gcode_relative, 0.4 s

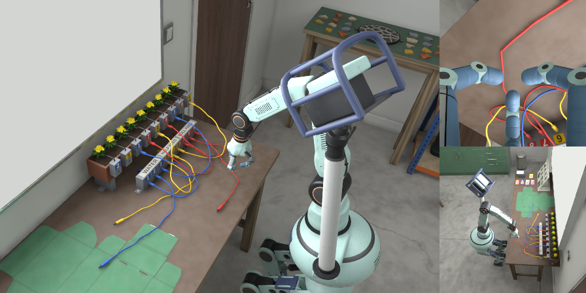R 331 -47 98, 1 -2 -100, 91 42 0, 25, tips 0 -21 132, 17 10 133, -17 10 132. Base. Camera -55 1090 1228, 29 -70 -65, -89 -44 8

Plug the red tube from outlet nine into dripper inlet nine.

G91 G1 X-3.7 Y23.7 Z13.8 A-0.6 B-0.2 C26.9 S26.4
